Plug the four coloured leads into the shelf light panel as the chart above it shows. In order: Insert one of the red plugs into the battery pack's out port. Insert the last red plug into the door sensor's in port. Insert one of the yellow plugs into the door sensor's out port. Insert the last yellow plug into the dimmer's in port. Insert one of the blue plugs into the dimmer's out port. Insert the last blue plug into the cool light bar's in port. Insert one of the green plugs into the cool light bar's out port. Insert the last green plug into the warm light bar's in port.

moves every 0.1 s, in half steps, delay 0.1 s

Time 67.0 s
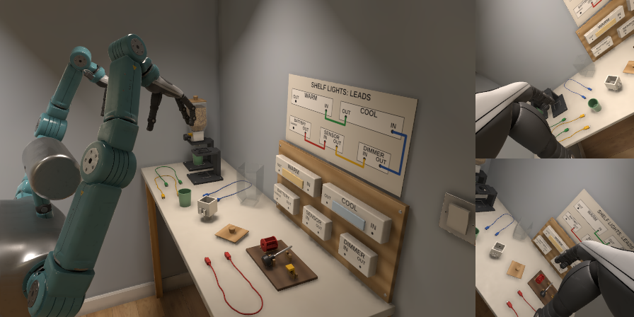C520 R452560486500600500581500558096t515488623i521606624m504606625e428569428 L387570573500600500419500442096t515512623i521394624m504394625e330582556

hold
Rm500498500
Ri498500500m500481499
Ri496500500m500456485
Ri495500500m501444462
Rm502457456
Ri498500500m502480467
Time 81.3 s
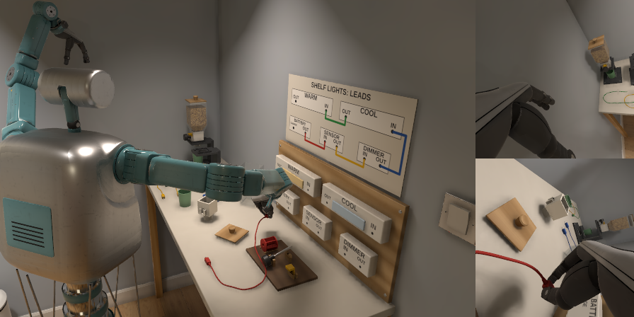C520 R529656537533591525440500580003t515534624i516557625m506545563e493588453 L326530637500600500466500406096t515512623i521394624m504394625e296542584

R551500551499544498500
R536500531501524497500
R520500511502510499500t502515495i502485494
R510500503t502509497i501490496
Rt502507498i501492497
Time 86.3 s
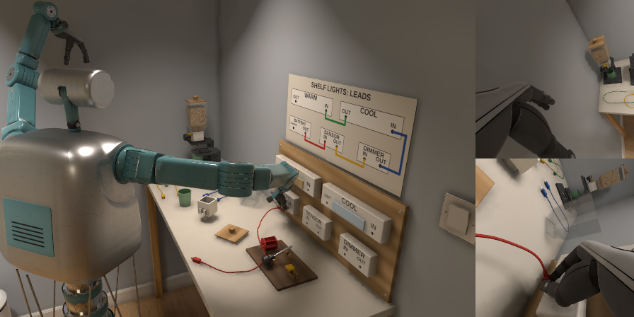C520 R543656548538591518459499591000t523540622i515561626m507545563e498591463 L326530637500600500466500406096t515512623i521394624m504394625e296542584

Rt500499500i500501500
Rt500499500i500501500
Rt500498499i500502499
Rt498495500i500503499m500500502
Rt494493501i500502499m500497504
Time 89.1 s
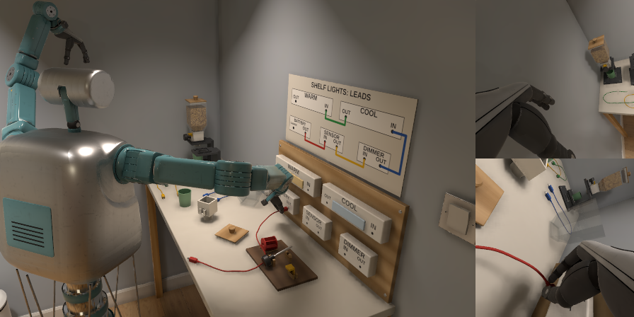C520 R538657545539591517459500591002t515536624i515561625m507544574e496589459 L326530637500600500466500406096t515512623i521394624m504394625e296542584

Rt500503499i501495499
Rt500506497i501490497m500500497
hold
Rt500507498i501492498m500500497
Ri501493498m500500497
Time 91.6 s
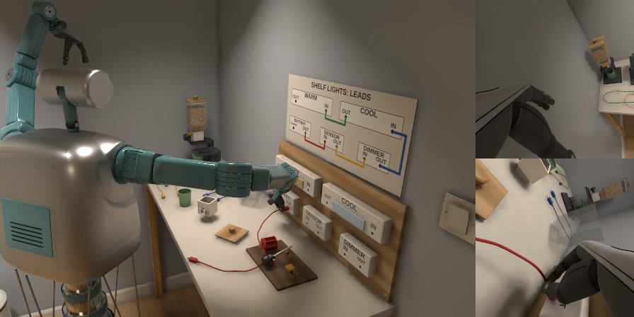C520 R540656545537590520453500588000t520540624i517555624m507544567e497590461 L325530637501600500466500406096t515512623i521394624m504394625e296542584

R497508499498514501500
Rt497508498i500493498
Rt499509497i501492497
R503504501500500500500t499510496i501491496
Rt499512496i501489496
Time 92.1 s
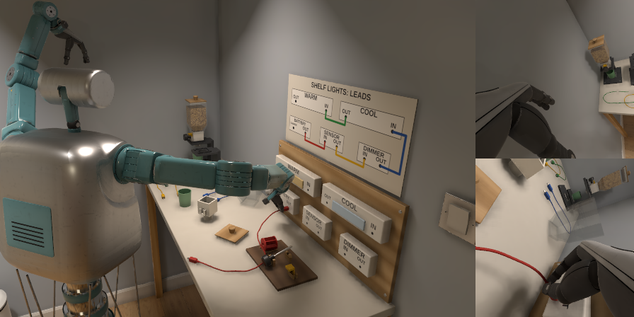C520 R539656545539591517459500591000t517540624i516556624m507544566e497589460 L325530637500600500466500406096t515512623i521394624m504394625e296542584

Rt499511496i501490497
R502502499t499504498i501496499m499500502
Rt498494500i499505500
Rt498488500i499510500m499500507
Rt498487501i499511501
Rt498489501i499511501m500500505
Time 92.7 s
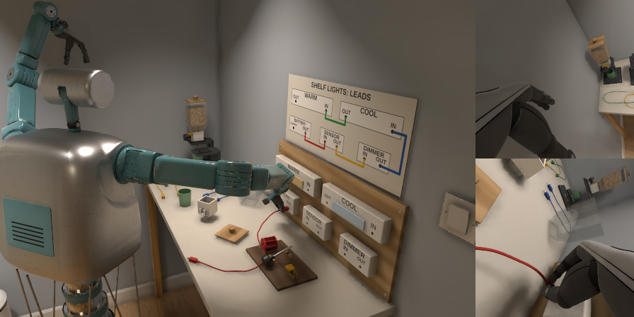C520 R540656545539591517459500591008t515531624i516563625m506544572e497589460 L326530637500600500466500406096t515512623i521394624m504394625e296542584

Rt500496500i500504500
R500500500
R498494501500502500500i500499500
R497484499500506500500t500501500
R490476491500520500500
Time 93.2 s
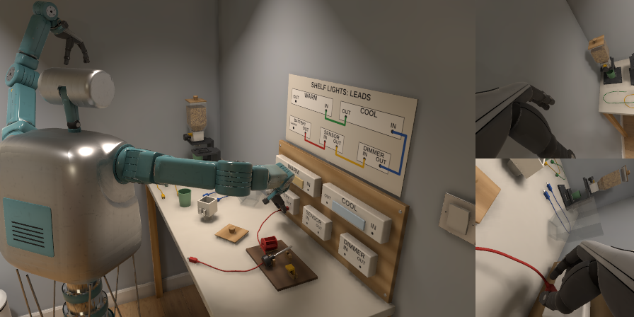C520 R539655545539591516461500592014t515527624i516567625m506544574e496588459 L326530637500600500466500406096t515512623i521394624m504394625e296542584

R481472484500538500500
R473474481500548500500
R472480483500548500500
R472486485501546502500e485456491
R472490483501550502500
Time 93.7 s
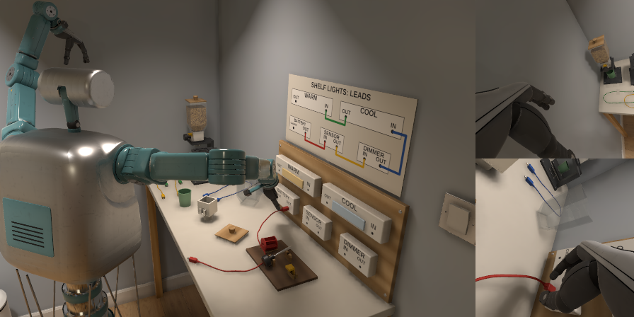C520 R533649540542591500498501600013t515527624i516567625m506544574e492577454 L326530637500600500466500406096t515512623i521394624m504394625e296542584

R470490480501558502500
R469490478502564499500
R471490475502566499500
R470494473500566500500
R469498471500566500500
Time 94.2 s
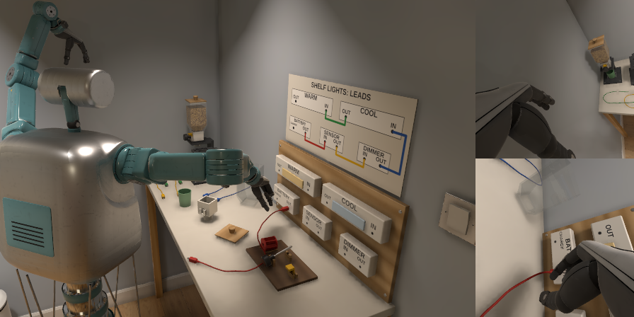C520 R525647533536591479550500586013t515527624i516567625m506544574e492579453 L326530637500600500466500406096t515512623i521394624m504394625e296542584

R466500470500566500500
R466502469500564500500
R466506464498564501500
R466508460498566501500
R464510458498566501500
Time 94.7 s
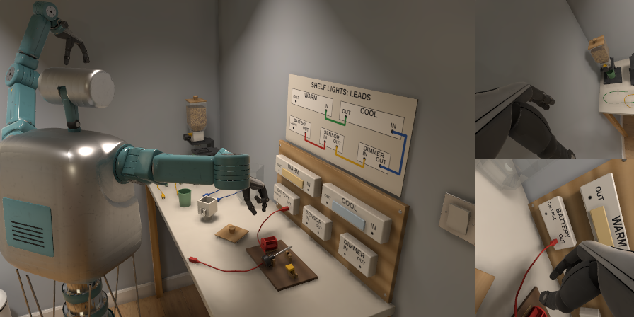C520 R516648524519591463589500545013t515527624i516567625m506544574e496585460 L326530637500600500466500406096t515512623i521394624m504394625e296542584

R463514457498566501500
R462518455498566501500
R463520452498566501500
R466518458498558501500
R471514466498546501500e503502512
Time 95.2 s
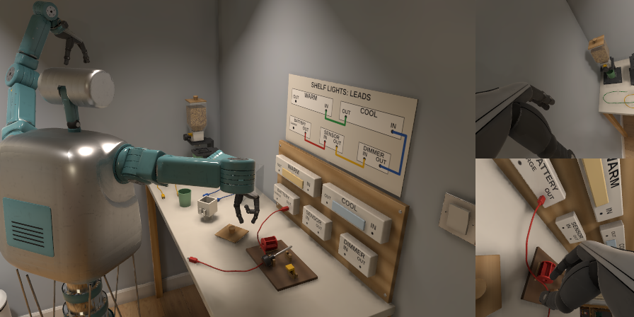C520 R504652512494591459599500486013t515527624i516567625m506544574e499590466 L326530637500600500466500406096t515512623i521394624m504394625e296542584

R477510475498538501500e503488512 Le498500501
R480508476498536501500e502486510
R474510472500544500500e501484508
R466510469500556500500e500488506
R460510464500564500500
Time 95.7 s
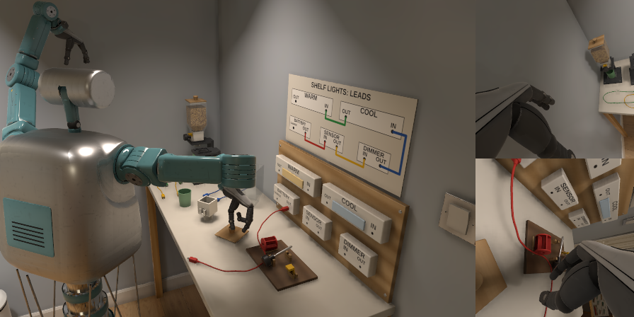C520 R498654505480591463588500452013t515527624i516567625m506544574e500587468 L326529637500600500466500406096t515512623i521394624m504394625e296542584

R458510465501564502500
R459506469500564500500
R458506472500566500500
R456506472500566500500
R455506475501564502500
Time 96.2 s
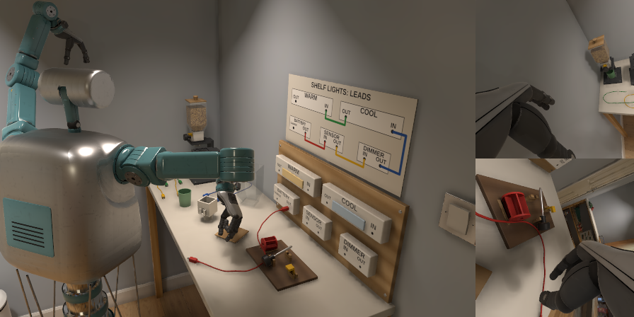C520 R486657498463591481546500411013t515527624i516567625m506544574e498581466 L326530637500600500466500406096t515512623i521394624m504394625e296542584

R455506475499564503500
R455506475498564501500
R457506474500560500500e479450485
R461506477500554500500e477426507
R461506479501550502500e477414529
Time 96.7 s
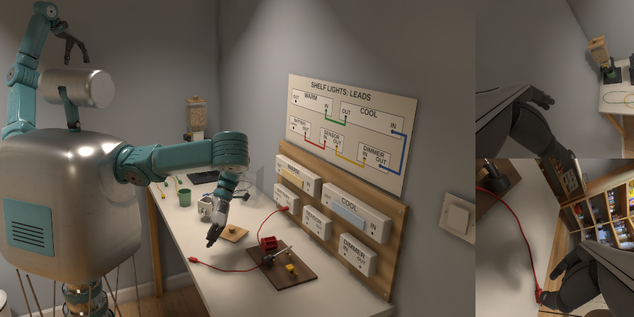C520 R474658492458591503493500400013t515527624i516567625m506544574e493568463 L326530637500600500466500406096t515512623i521394624m504394625e296542584

R459506480500554500500e474422532
R460506482500554500500e475440519
R467506483500544500500e481464507
R480504489501528502500e489480500
R491502495500512500500
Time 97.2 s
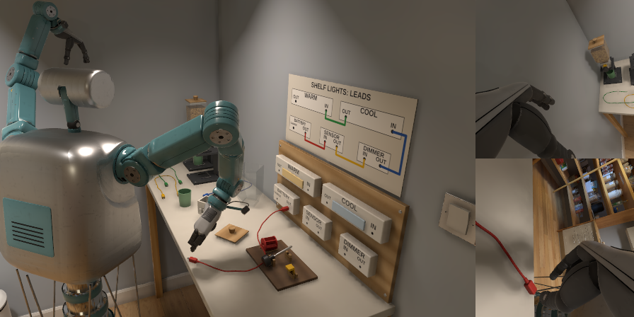C520 R466660488463591519455500411013t515527624i516567625m506544574e488554468 L326530637500600500466500406096t515512623i521394624m504394625e296542584

R497502499500504500500
hold
R500500500
hold
R500508500500496500500
R498520501500494500500e514512518
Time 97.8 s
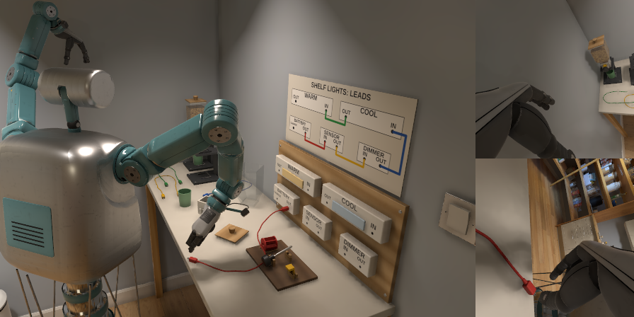C520 R465660488463591519454500411013t515527624i516567625m506544574e488555468 L326530637500600500466500406096t515512623i521394624m504394625e296542584

R498534501500490500500e524520533
R497544499500488500500e528526543
R497544499e526528539
R497536499500496500500t500501500i500499500e519524527
R500524500t500505500i500495500e512516519
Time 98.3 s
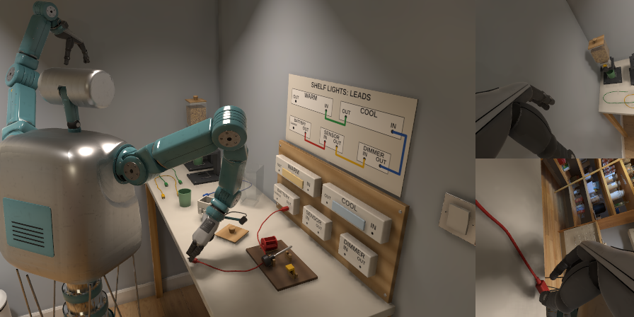C520 R465671488461591517460500408013t515528624i516567625m506544574e495561476 L326530637500600500466500406096t515512623i521394624m504394625e296542584

R500516500e507510512
R501508502t500504500i500495500e505504507
Rt500504500i500495500
Rt500504500i500494500
Rt500504500i501493500
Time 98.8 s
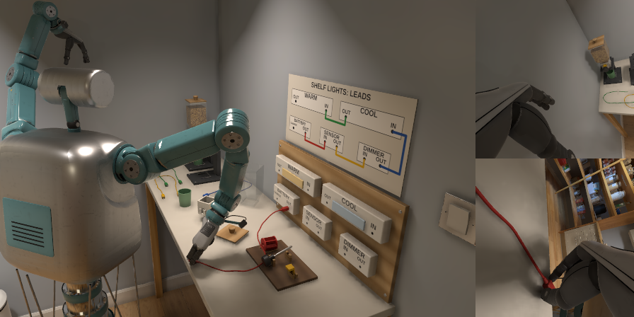C520 R465672488461591516460499408005t515534624i515562626m506544574e496562478 L326530637500600500466500406096t515512623i521394624m504394625e296542584

Rt500505500i501492499
R501504502t500504499i501493498
Rt501511496i502486495m500500497
Rt502517493i504480492
Rt502518493i504480492m500500497
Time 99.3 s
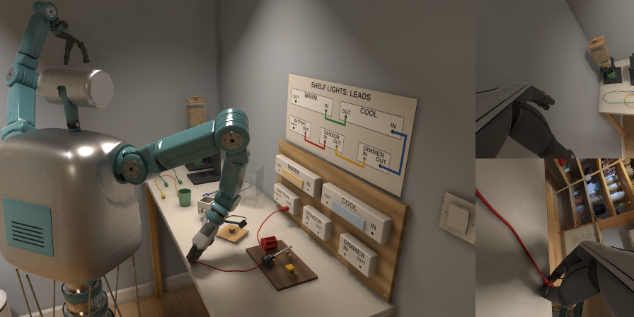C520 R464672488461591516460499408001t515536624i516559626m506544572e496562478 L325530637500600500466500406096t515512623i521394624m504394625e296542584

Rt502518494i504479492m500500497
Rt502518494m500500497
Rm500500497
Rm500500497
R505502502
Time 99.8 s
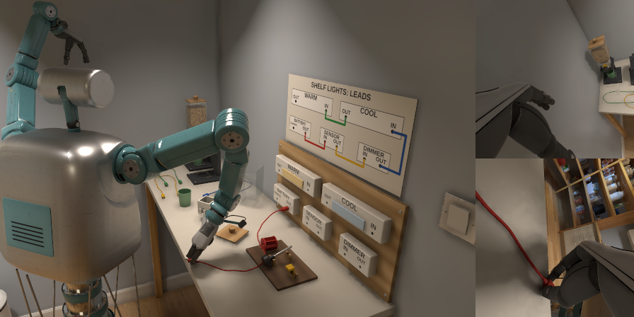C520 R464672488461591516460499408000t515536624i518559626m506544567e496562478 L325530637500600500466500406096t515512623i521394624m504394625e296542584

R505492502502496499500m500500497
R505474502502490499500e486466519
R508440503502478499500t504515495i500483494m500500497e468434528
R515410505500464500500t504509497i498489496m500500497
R525394509500448500500m500501498e440418496
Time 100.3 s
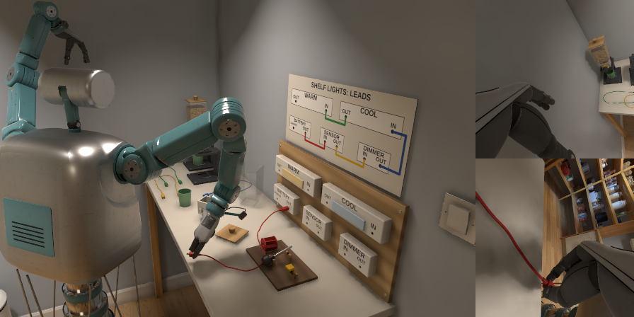C520 R466661488459591511475500403001t515536624i517559626m506544564e489550482 L326530637500600500466500406096t515512623i521394624m504394625e296542584

R536394509500438500500t504511497i500488496e438430486
R543404511500434500500t503514495i502487495e449454471
R546416512500434500500t502516495i503485495e469484450
R548426513500434500500t501518494i503483494e488512434
R553432513500432500500t501519493i503481493e498522436
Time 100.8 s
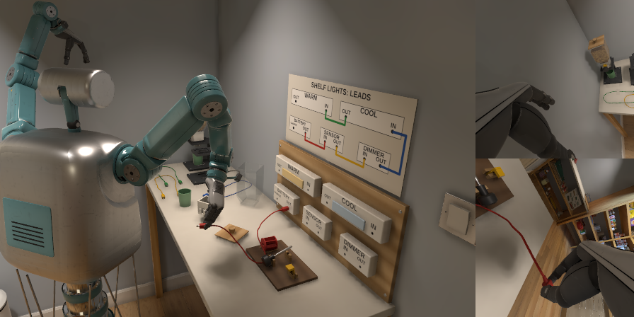C520 R478635491461591485537500407002t517536624i516559626m506545563e478541472 L326530637500600500466500406096t515512623i521394624m504394625e296542584

R554440515500432500500i503480492e494512457
R552444516500432500500e483498474
R550448517499432498500e478492477
R549452519499434498500
R549458521500434500500e486508465
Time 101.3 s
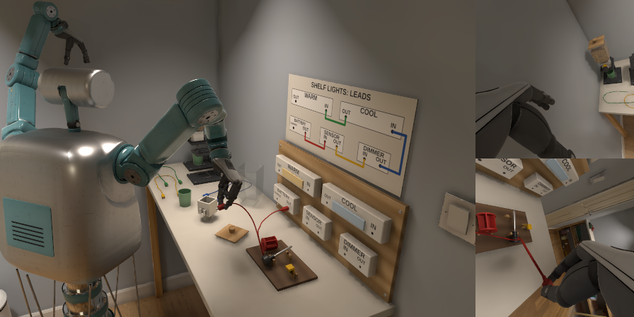C520 R492621494477591465583500444002t517536624i517559626m506545563e474541463 L326530637500600500466500406096t515512623i521394624m504394625e296542584

R548462522500434500500e498528453
R545468525500432500500e498532451
R544472528500432500500
R542478530500434500500
R543484532500434500500e502540456
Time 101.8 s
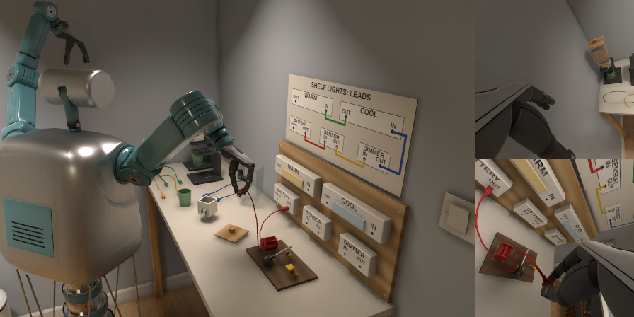C520 R504614500497591458600500495002t517536624i517559626m506545563e473547452 L326530637500600500466500406096t515512623i521394624m504394625e296542584

R543492532500432500500e508552456
R541500533502432499500e502548458
R541510533501434497500
R542518528499434498500
R543528526500432500500
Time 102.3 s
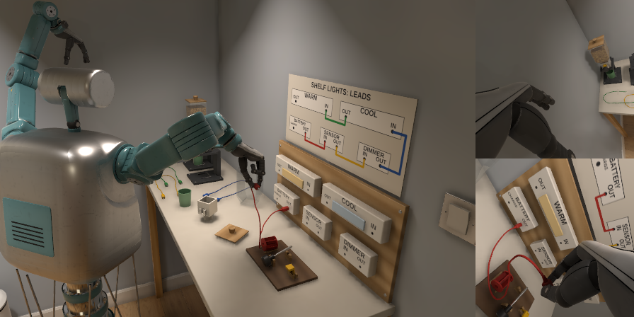C520 R517616510524591465582500557002t517536624i517559626m506545563e473558442 L326530637500600500466500406096t515512623i521394624m504394625e296542584

R543536521500432500500
R544544519502434499500
R545552516502434499500
R545560514500432500500
R545566510500434500500e517522504
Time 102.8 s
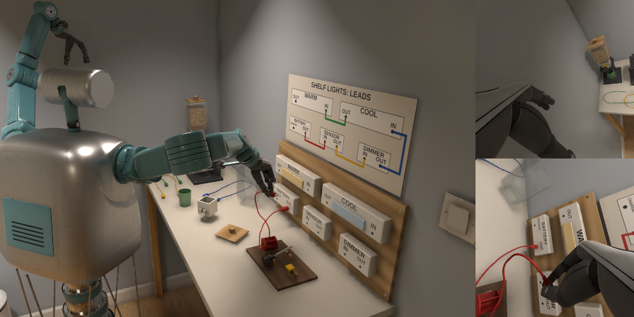C520 R528627515538591482541501591002t517536624i517559626m506545563e472565437 L326530637500600500466500406096t515512623i521394624m504394625e296542584

R544564508500440500500e526532507
R543562506502444499500e531558503
R546564503501444497500e537592500
R549568504499442498500e542608509
R553570502500440500500
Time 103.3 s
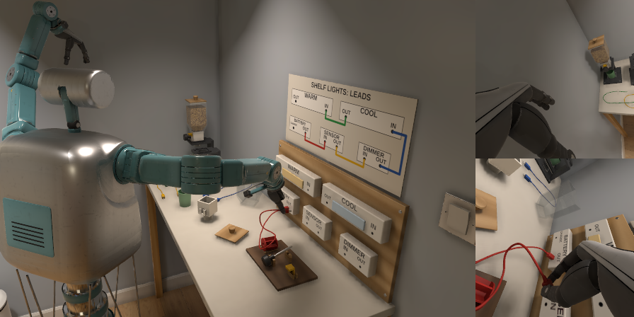C520 R541646517541591506485500599002t517536624i517559626m506545563e480583438 L326529637500600500466500406096t515512623i521394624m504394625e296542584

R556568499500444500500
R550552495499456498500
R536528492499474498500
R520512492499490498500t500516494i502483493
R509504494499498498500t500510497i501488496
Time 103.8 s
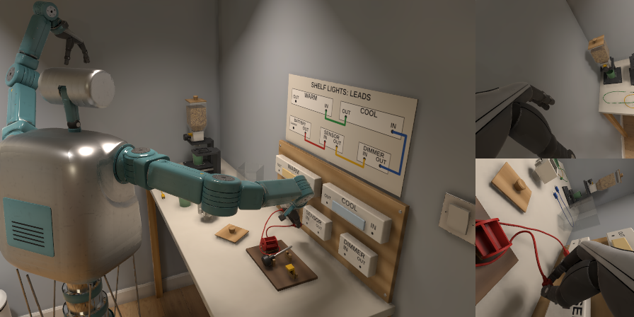C520 R550656516537591517459500591002t517535624i517558626m506545563e489595447 L326530637500600500466500406096t515512623i521394624m504394625e296542584

Rt499508498i500490497
hold
Rt500509497
hold
hold
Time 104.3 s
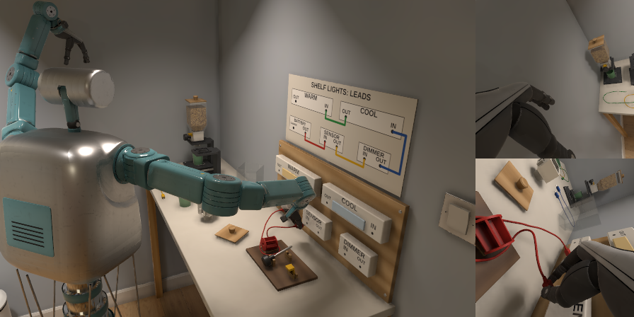C520 R550656516538591517459500591003t516535624i516559626m506545563e489595447 L326530637500600500466500406096t515512623i521394624m504394625e296542584

R503500503503494497500
R507502506503488492500
R509502507503490492500
R511500506
R510500504
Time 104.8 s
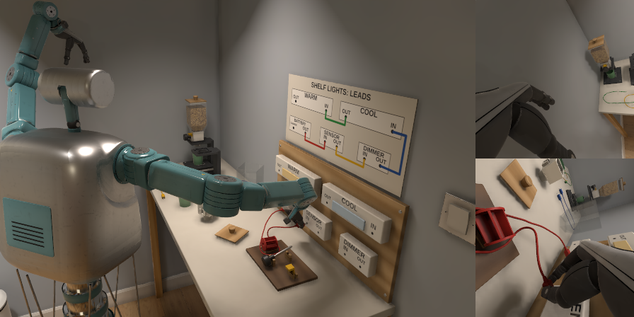C520 R552656517541589521454500589003t516535624i516559626m506545563e490596448 L326530637500600500466500406096t515512623i521394624m504394625e296542584

R510500504
R510500504500498500500
R512500504500496500500t500511497i502488496
R512500504t499513496i502486495
Rt498514495i503484494
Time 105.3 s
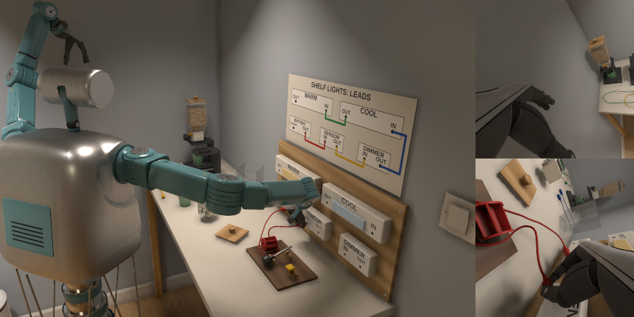C520 R554656518539589522452500588002t518536624i516559626m506545563e492596451 L325530637500600500466500406096t515512623i521394624m504394625e296542584

Rt498516495i503482493
Rt498517494i504481492
Rt498518494i504480492
R509502501501498497500t499526489i505472487
R513502506504488494500t502539479i506461476m500500501
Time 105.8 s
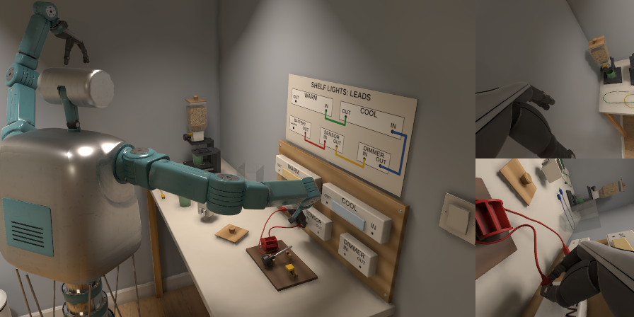C520 R555656518540589523451500587001t518536624i518558626m506545563e492596451 L325530637500600500466500406096t515512623i521394624m504394625e296542584

R518502508503482492500t502542475i505458472
R523502508503482492500i508458472m501500500
R525502509502484495500t501540476i509457472m500500499
R523502510501488497500t501539477
R518502508501494497500
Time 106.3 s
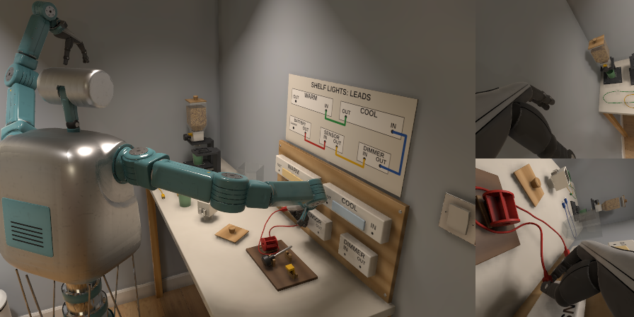C520 R557656519538587530438500579000t523540622i516561626m506545563e495597456 L325530637501600500466500406096t515512623i521394624m504394625e296542584

R518502508
R515504509501504497500
R509504507499510498500
R502504506500520500500
R495504504501528502500
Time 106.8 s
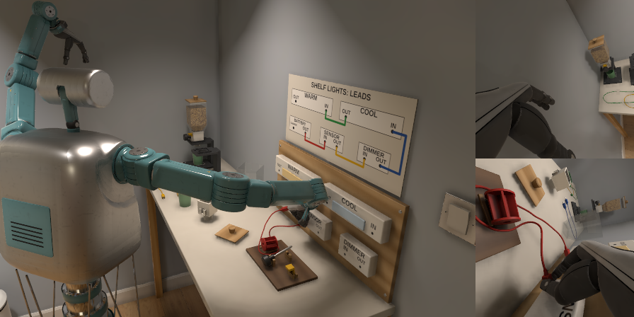C520 R557656519540587527443501582000t523541622i516561626m506545563e494597455 L325530637500600500466500406096t515512623i521394624m504394625e296542584

R492502501501528502500
hold
R497502503500508500500
R499502503
hold
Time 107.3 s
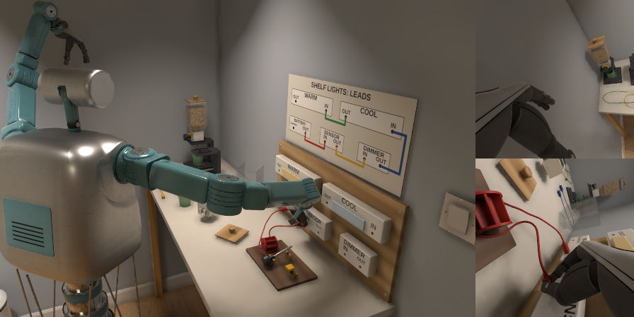C520 R556656518543588522454500589000t520540623i515561626m506545563e492596451 L326530637500600500466500406096t515512623i521394624m504394625e296542584

Rt502533481i508460478
Rt500515494i503482494
R498500501t500499500i500501500
hold
Rt500499500i500502500
Rt500499500i500502500
Rt500496499i500504499m500500501
Rt497491500i499505499m500500502
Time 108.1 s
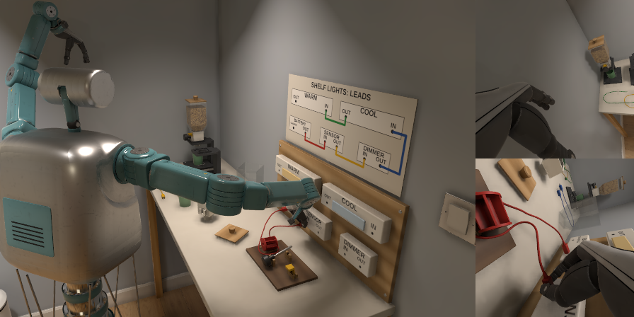C520 R556656518543588522454500589004t520536624i515564627m506545563e491596451 L326530637500600500466500406096t515512623i521394624m504394625e296542584

R500498500t496490500i500503499m500499507
R496488500t496493501i500501500m500499504
R486476503500502500500t497498501i500499500m500499507
R466462512500510500500m500500505
R444456527499518503500m500500505
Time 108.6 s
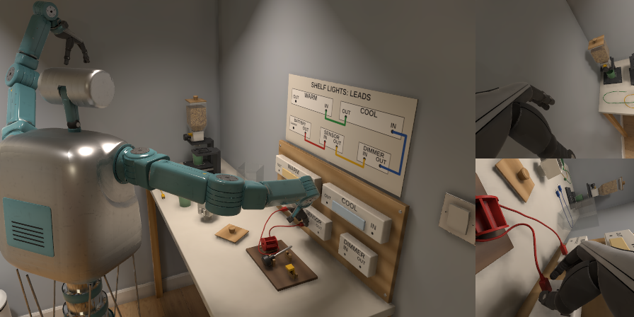C520 R554653519543588521456500590014t516527624i515568626m506543570e489595447 L326530637500600500466500406096t515512623i521394624m504394625e296542584

R422464547499528503500i500499500
R411478564498534501500m500500502
R413490567501532502500e492450497
R421498562501528504500e505466513
R425504560501528504500e513496516
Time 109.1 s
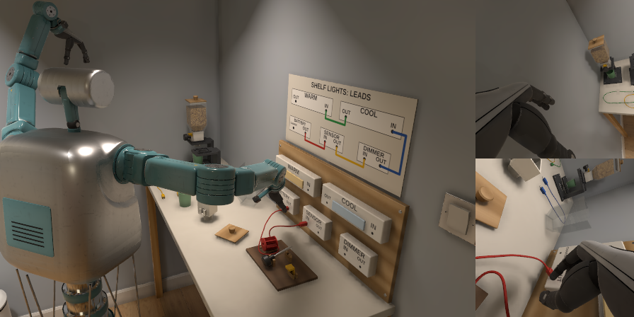C520 R532646533546588507482501598013t515528624i515567626m506543574e486584444 L326530637500600500466500406096t515512623i521394624m504394625e296542584

R421506566501530502500e525530529
R415504573501534502500e536542542
R410502577503536501500e547538567
R407500580503538501500e557536598
R404500582500536500500
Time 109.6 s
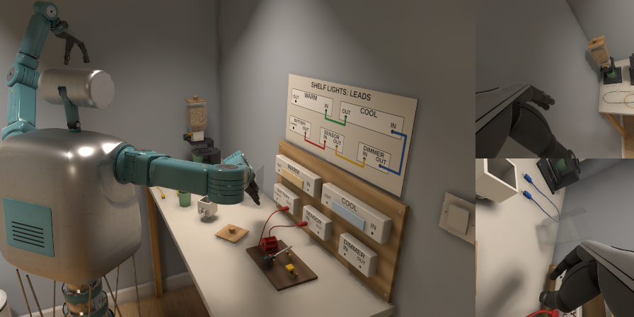C520 R509647551545589495511501599013t515528624i515567626m506543574e496592459 L326530637500600500466500406096t515512623i521394624m504394625e296542584

R404498582500536500500
R402500578501534502500
R401502576501534502500
R399502575501534502500
R396504574501534502500e466524682
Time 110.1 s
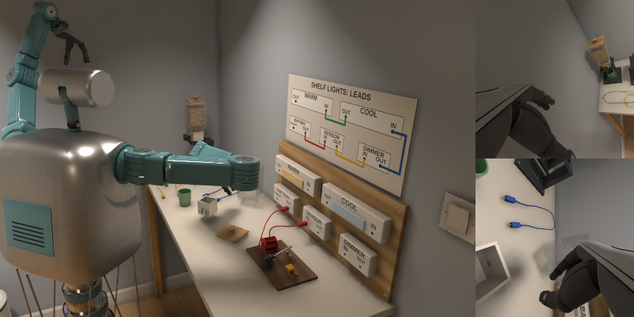C520 R487647570542589483538500593013t515528624i515567626m506543574e503599503 L326530637500600500466500406096t515512623i521394624m504394625e296542584

R395506570500534500500e447514672
R392506569500534500500e429492662
R391508566501536502500e412468650
R389508562501536502500e400452633
R388510558501536502500e384450620
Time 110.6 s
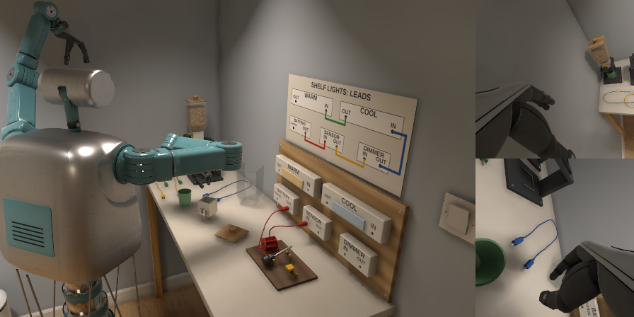C520 R459649587533590471565500576013t515528624i515567626m506543574e483596543 L326530637500600500466500406096t515512623i521394624m504394625e296542584

R387514556501536502500e375454602
R389520556503536501500e366456584
R391526555503536501500e360476569
R392530552503536501500e366516552
R397534548503534501500e375564537
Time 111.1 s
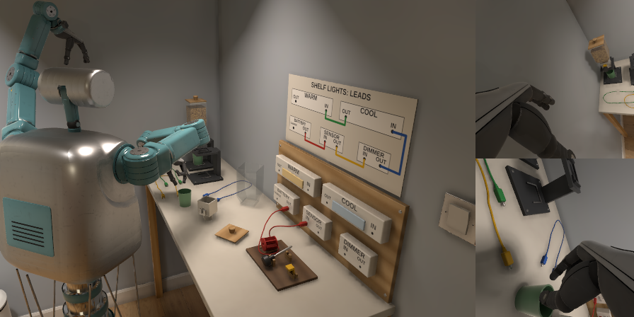C520 R430654601522590463586500551013t515528624i515567626m506543574e449589564 L326530637500600500466500406096t515512623i521394624m504394625e296542584

R418532537503528501500e398566520
R446526522503520501500
R474514510
R491506504
R499502503500500500500
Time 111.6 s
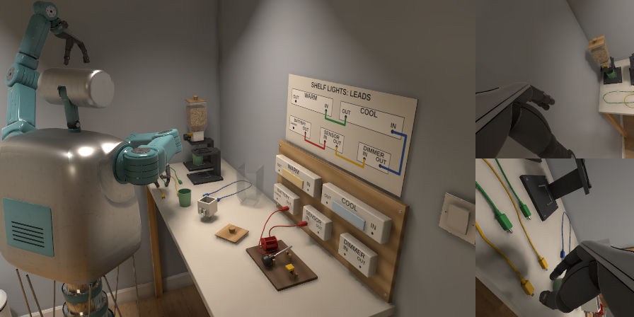C520 R414660608515591460594500534013t515528624i515567626m506543574e432599567 L326530637500600500466500406096t515512623i521394624m504394625e296542584

hold
hold
hold
R502510499
R502524499
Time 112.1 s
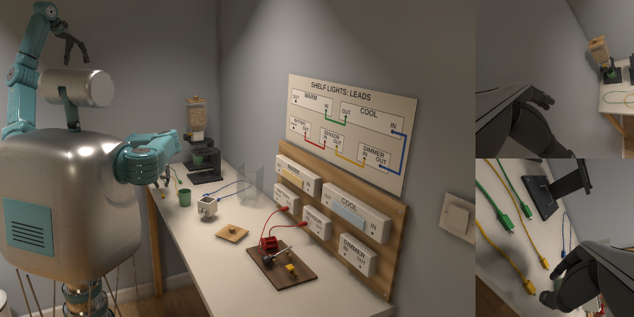C520 R414661608515591460594500534013t515528624i515567626m506543574e432600567 L326530637500600500466500406096t515512623i521394624m504394625e296542584

R503540501500502500500e496536495
R503546501
R502542499
R502532499t500503500i500496500
R500522500t500505500i501494500
